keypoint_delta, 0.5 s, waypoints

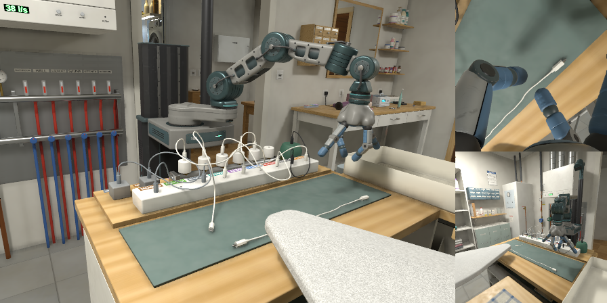R 396 258 914, -1 100 0, 47 1 -88, 20, tips 0 -20 158, 124 0 138, 0 20 158, -124 0 138. Base. Camera 1180, 1 28 96, 100 -4 0

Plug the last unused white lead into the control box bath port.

R525582486504501494501500503t500500501i501500499m500500500r500500500 B500500500
